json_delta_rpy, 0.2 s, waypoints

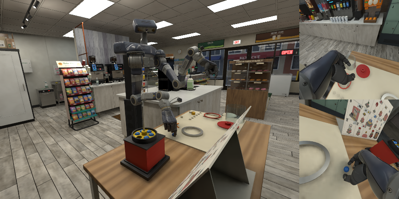R 411 -346 933, 8 7 -99, 59 -81 0, 21, tips 15 22 125, 15 72 126, 6 43 74, -10 40 66, -22 39 60. L 579 -7 1244, 20 -38 -90, -87 -49 2, 16, tips 15 -25 124, 15 -68 125, 6 -43 75, -10 -40 66, -21 -39 59. Base. Camera 662 -1074 1314, -47 85 -22, 88 48 -4

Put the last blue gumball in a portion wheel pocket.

{"right": {"position": {"x": -0.1, "y": -0.5, "z": -10.2}, "rotation": {"roll": -0.1, "pitch": -0.1, "yaw": 0.0}, "grip": 0.21, "thumb": {"thumb_x": 0.2, "thumb_y": -0.3, "thumb_z": 0.0}, "index": {"index_x": -0.1, "index_y": -0.2, "index_z": 0.0}, "middle": {"middle_x": 0.0, "middle_y": 0.1, "middle_z": 0.2}, "ring": {"ring_x": -0.1, "ring_y": 1.0, "ring_z": -1.2}, "little": {"little_x": 0.2, "little_y": 0.0, "little_z": 0.1}}, "left": {"position": {"x": 0.6, "y": -0.4, "z": 0.6}, "grip": 0.16, "thumb": {"thumb_x": 0.1, "thumb_y": -0.1, "thumb_z": 0.0}, "index": {"index_x": -0.1, "index_y": 0.0, "index_z": 0.0}, "middle": {"middle_x": 0.0, "middle_y": -0.1, "middle_z": 0.2}, "ring": {"ring_x": 0.0, "ring_y": -0.1, "ring_z": -0.4}, "little": {"little_x": 0.2, "little_y": -0.1, "little_z": -0.3}}, "base": {"forward": -0.1, "left": -0.4, "turn_left": 0.0}}
